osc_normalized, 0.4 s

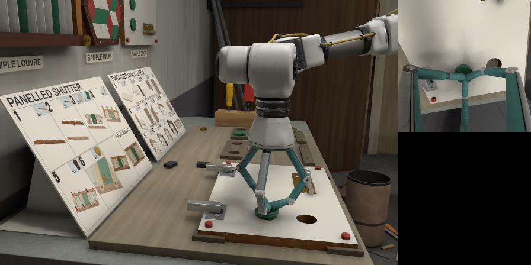R 604 14 32, 0 0 -100, -30 95 0, 0, tips 0 -5 166, 4 5 167, -6 5 167. Base. Camera 956 596 360, -33 -91 -23, -94 34 1

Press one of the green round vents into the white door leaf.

[-0.002, 0.005, 0.045, 0.000, 0.000, 0.000, 1.00, 0.000, 0.000, 0.000, 0.000, 0.000, 0.000, 0.000, 0.000, 0.000, 0.000, 0.000, 0.000]
